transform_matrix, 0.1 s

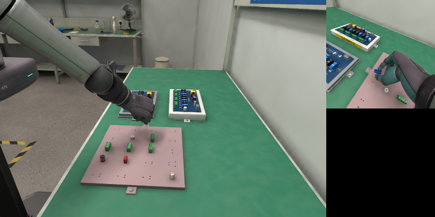R 544 61 55, -7 41 -91, 99 16 0, 4, tips 16 32 124, 16 59 126, 7 44 66, -10 41 59, -21 40 54. Base. Camera 646 -589 422, -4 89 -45, 100 6 2
matrix: -0.149 0.987 -0.065 0.544 0.895 0.163 0.414 0.061 0.420 0.004 -0.908 0.055; gripper: 0.004; thumb: 0.016 0.032 0.124; index: 0.016 0.059 0.126; middle: 0.007 0.044 0.066; ring: -0.010 0.041 0.059; little: -0.021 0.040 0.054
base: 0.000 0.000 0.000

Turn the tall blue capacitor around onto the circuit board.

matrix: -0.326 0.943 -0.071 0.540 0.915 0.334 0.225 0.063 0.236 0.008 -0.972 0.060; gripper: 0.000; thumb: 0.016 0.039 0.122; index: 0.017 0.052 0.124; middle: 0.007 0.044 0.067; little: -0.021 0.040 0.053
